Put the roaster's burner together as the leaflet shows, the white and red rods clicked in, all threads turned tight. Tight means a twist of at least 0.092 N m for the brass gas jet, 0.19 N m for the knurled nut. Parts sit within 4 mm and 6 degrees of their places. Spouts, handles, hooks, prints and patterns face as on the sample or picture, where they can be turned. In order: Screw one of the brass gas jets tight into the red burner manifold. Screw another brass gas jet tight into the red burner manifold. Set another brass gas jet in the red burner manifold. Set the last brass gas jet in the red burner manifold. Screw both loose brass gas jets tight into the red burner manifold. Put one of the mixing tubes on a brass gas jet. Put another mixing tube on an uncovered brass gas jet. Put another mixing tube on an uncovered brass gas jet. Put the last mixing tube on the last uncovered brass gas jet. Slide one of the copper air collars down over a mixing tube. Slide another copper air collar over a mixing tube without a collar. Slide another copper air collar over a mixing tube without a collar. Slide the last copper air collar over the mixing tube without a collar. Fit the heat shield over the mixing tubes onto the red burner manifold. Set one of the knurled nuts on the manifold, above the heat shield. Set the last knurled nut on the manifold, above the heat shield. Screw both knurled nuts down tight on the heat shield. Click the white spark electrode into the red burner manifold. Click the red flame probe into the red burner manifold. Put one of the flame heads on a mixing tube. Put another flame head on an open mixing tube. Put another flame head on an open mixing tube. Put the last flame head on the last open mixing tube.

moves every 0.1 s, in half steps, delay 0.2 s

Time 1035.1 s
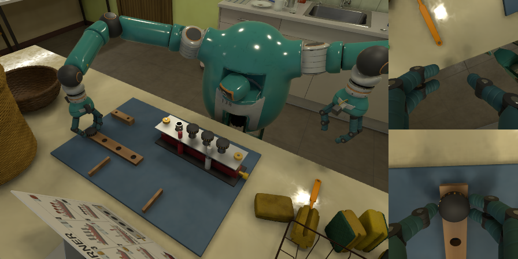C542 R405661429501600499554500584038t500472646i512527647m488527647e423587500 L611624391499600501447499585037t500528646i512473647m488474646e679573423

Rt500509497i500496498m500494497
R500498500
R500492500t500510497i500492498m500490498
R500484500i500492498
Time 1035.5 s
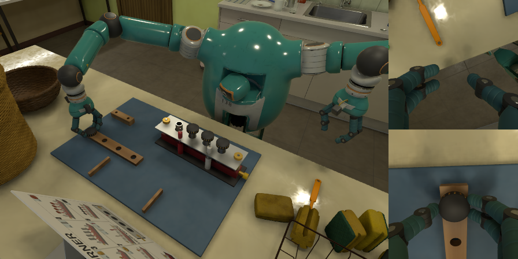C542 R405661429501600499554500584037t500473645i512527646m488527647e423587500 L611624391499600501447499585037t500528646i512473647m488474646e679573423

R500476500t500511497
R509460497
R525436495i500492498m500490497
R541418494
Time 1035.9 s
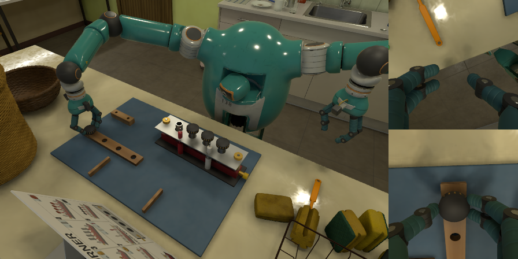C542 R405657429501600499554500584036t500473645i512526646m488526647e423587500 L611624391499600501447499585037t500528646i512473647m488474646e679573423

R552412494
R560416492
R567420490
R577432489e507482486
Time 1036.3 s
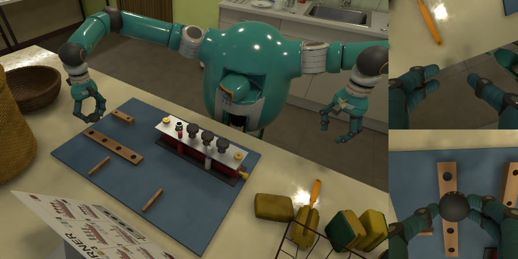C542 R415639428501600499554500584036t500473645i512526646m488526647e424583502 L611624391499600501447499585037t500528646i512473647m488474646e679573423

R590450488e505486482
R598470487e501492474
R603492487e500498464
R604496485e503494463
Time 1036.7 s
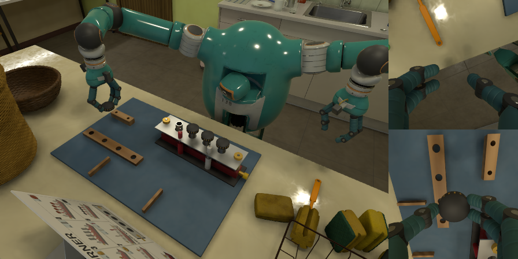C542 R433626425501600499554500584036t500473645i512526646m488526647e425579499 L611624391499600501447499585037t500528646i512473647m488474646e679572423

R605500487
R605496487500500500500
R605498487
R605500487
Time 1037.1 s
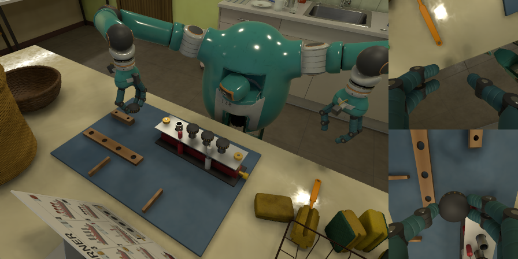C542 R456626422501600500554500584036t500473645i512526646m488526647e425578491 L611624391499600501447499585037t500528646i512473647m488474646e679573423

R603500487
R593498488
R580498489e525490442
R560498492
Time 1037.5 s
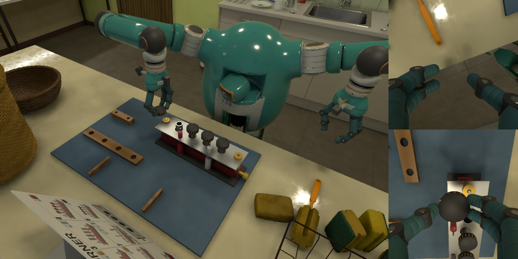C542 R478626419500600500554500584036t500473645i512526646m488526647e428578476 L611624391499600501447499585037t500528646i512473647m488474646e679573423

R541500496
R523502498
hold
hold
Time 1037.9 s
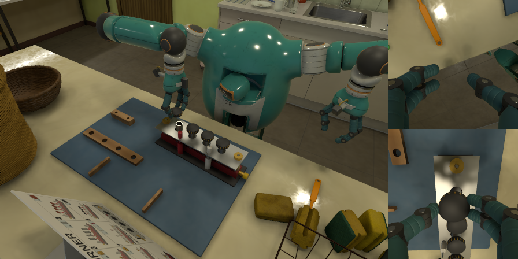C542 R490626418501600500554500584036t500473645i512526646m488526647e433577466 L611624391499600501447499585037t500528646i512473647m488474646e679573423

R500498500
hold
R500502500
R503510499
R504520501499500502500
R506528502
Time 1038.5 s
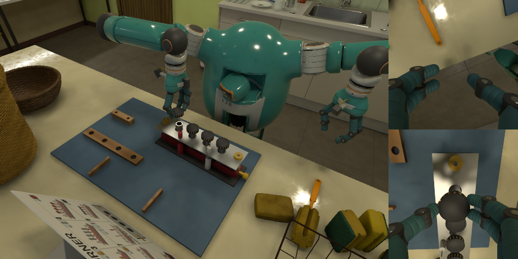C542 R491626418501600500554499584036t500473645i512526646m488526647e434577465 L611624391499600501447499585037t500528646i512473647m488474646e679573423

R504526501
R504520501498498499500
R503512499
R500508500
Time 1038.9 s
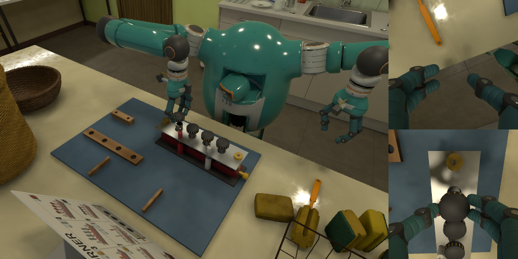C542 R492631418500600500554500584036t500473645i512526646m488526647e433579464 L611624391499600501447499585037t500528646i512473647m488474646e679573423

R500506500
R500508500
R500510500
R500512500
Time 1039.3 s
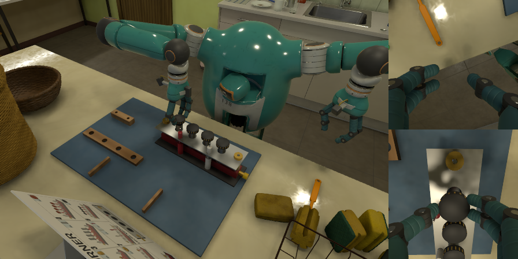C542 R492634418501600499553501585036t500473645i512526646m488526647e433580464 L611624391499600501447499585037t500528646i512473647m488474646e679573423

R502510501
R502508501
R500506500
hold
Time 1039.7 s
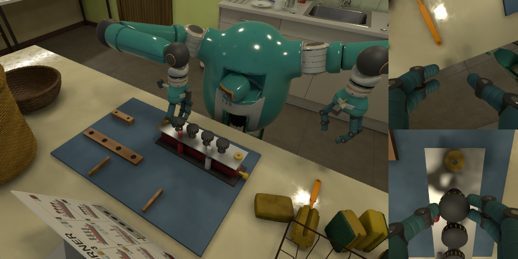C542 R492636418501600499553501585036t500473645i512526646m488526647e433581463 L611624391499600501447499585037t500528646i512473647m488474646e679573423

hold
Rt500509498i500494499m500493499
Rt500503500i500498500m500498500
Rt500499500i500501500m500501500
Rt500498500i500502500m500502500
Rt500497500i500503500m500503500
Rt500496500i500504500m500504500
Rt500496500i500504500m500505500
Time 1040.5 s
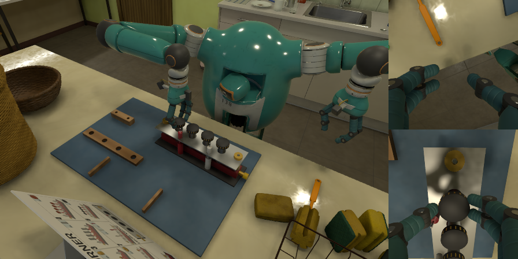C542 R492637418501600499553501585039t500471646i512527646m488528647e433582463 L611624391499600501447499585037t500528646i512473647m488474646e679573423

Ri500504500
Rm500502500
hold
hold
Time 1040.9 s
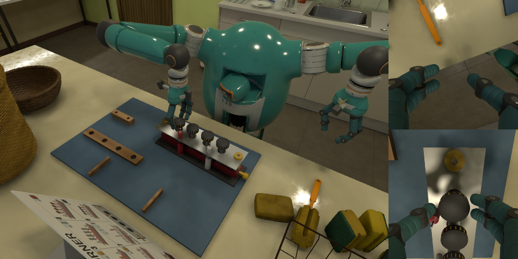C542 R492637418501600499553501585048t500467646i512532646m488533647e433582463 L611624391499600501447499585037t500528646i512473647m488474646e679573423

R500496500
R500490500
R500482500
R499474502
R497454505500504500500
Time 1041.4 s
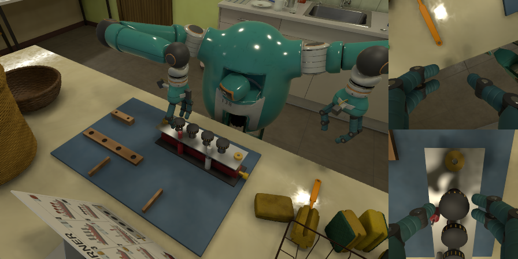C542 R492636418501600499553501585049t500467646i512533646m488533647e433581463 L611624391499600501447499585037t500528646i512473647m488474646e679573423

R492434512500506500500
R485420522500508500500
R476418532502512501500
R465438549502512501500
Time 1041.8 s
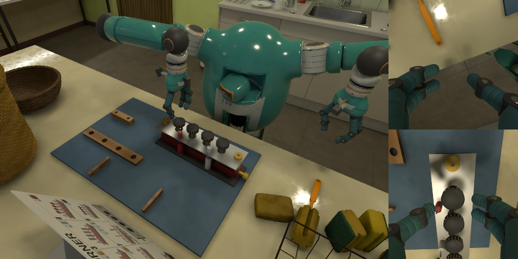C542 R491624420501600498556501583049t500467646i512533646m488533647e433577465 L611624391499600501447499585037t500528646i512473647m488474646e679573423

R456466562501512498500
R456488562501510498500
R464496553502508501500
R477500535502504501500
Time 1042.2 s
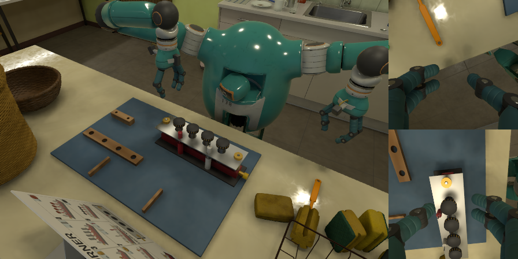C542 R483613431501600499563500578049t500467646i512533646m488533647e430572478 L611624391499600501447499585037t500528646i512473647m488474646e679573423

R485500522500502500500
R493500510
hold
hold
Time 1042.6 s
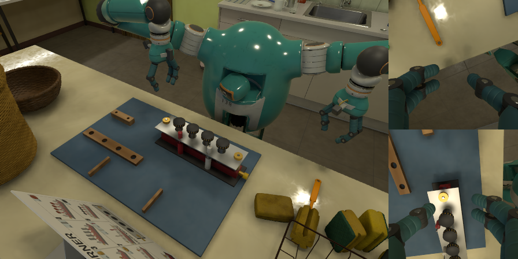C542 R478613438501600499565500576049t500467646i512533646m488533647e427572490 L611624391499600501447499585037t500528646i512473647m488474646e679573423

hold
hold
hold
hold
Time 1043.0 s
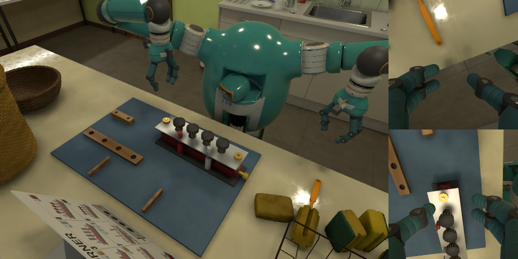C542 R478613438501600499565500576049t500467646i512533646m488533647e427572490 L611624391499600501447499585037t500528646i512473647m488474646e679573423

hold
hold
hold
hold
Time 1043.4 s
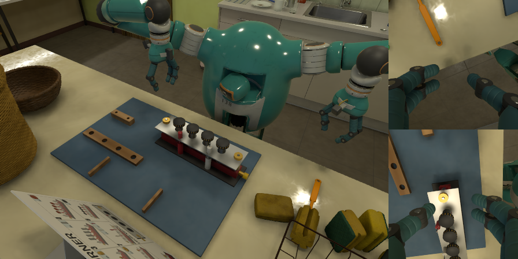C542 R478613438501600499565500576049t500467646i512533646m488533647e427572490 L611624391499600501447499585037t500528646i512473647m488474646e679573423

done
